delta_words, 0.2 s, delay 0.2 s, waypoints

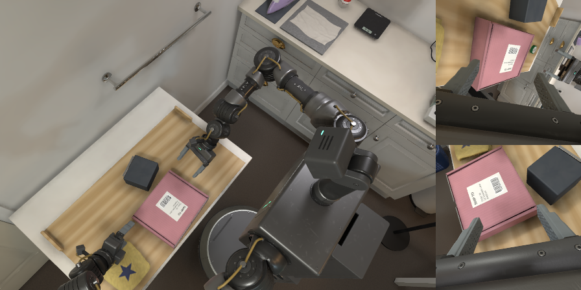R 7 1128 412, -52 71 -47, -67 0 74, 88. L -198 1103 137, 35 67 65, 32 -74 59, 88. Base. Camera 2136, 10 91 41, 99 -11 0

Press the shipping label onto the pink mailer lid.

done
